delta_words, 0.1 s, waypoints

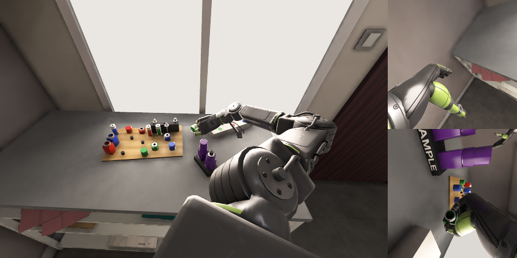R 26 537 592, -43 71 56, -80 0 -61, 18, tips 15 24 125, 16 69 126, 6 44 66, -10 41 59, -22 41 54. L -548 353 73, 0 100 0, 89 0 -46, 96, tips 15 12 123, 21 -106 124, 4 -106 125, -13 -107 122, -28 -104 102. Base. Head -63 41. Camera 585, 0 66 75, 100 0 0

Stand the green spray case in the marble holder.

R up 2 tipaway 0 close 15t500506499i501494499m500500501r500500500l500500500 L right 0 tipaway 0 B500500500 E500500
